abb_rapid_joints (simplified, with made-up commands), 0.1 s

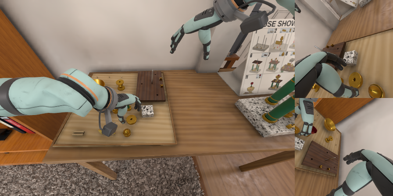R joints 115 65 -49 94 119 -96 24, 639 -125 219, 21 -13 -97, 51 86 -1, 81, tips 13 -10 103, 20 89 104, 5 89 105. L joints 107 67 -68 128 89 -76 74, 533 58 49, 2 -2 -100, -77 63 -2, 56, tips 12 -5 105, 20 -74 105, 5 -74 105. Torso joints 44. Base. Head 0 21. Camera 319 0 368, 67 0 -74, 0 -100 0
T_ROB_R: MoveAbsJ [115.1,64.6,-49.4,94.3,119.4,-96.1,24.2], v10, fine, tool0;
T_ROB_R: g_MoveTo 80.6;
T_ROB_R: Set_thumb [12.8,-10.2,103.0];
T_ROB_R: Set_index [20.2,89.2,104.2];
T_ROB_R: Set_middle [5.4,89.3,105.4];
T_ROB_L: MoveAbsJ [107.0,67.1,-68.1,127.7,88.6,-76.1,74.2], v10, fine, tool0;
T_ROB_L: g_MoveTo 55.8;
T_ROB_L: Set_thumb [12.5,-5.4,104.6];
T_ROB_L: Set_index [20.3,-73.8,105.0];
T_ROB_L: Set_middle [5.0,-73.8,105.2];
Set_torso [43.7];
Set_base [0.0,0.0,0.0];
Set_head [-0.1,21.4];

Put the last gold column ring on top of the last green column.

T_ROB_R: MoveAbsJ [114.7,61.6,-49.5,92.2,118.0,-95.7,20.7], v150, fine, tool0;
T_ROB_R: Set_thumb [13.2,-9.8,103.5];
T_ROB_R: Set_index [20.1,89.1,104.1];
T_ROB_R: Set_middle [5.3,88.8,105.3];
T_ROB_L: MoveAbsJ [105.4,66.7,-68.5,127.8,86.5,-75.4,74.3], v80, fine, tool0;
T_ROB_L: g_MoveTo 49.3;
T_ROB_L: Set_thumb [12.5,-8.9,104.6];
T_ROB_L: Set_index [20.3,-68.8,105.0];
T_ROB_L: Set_middle [5.0,-69.8,105.2];
Set_base [0.0,0.1,0.0];
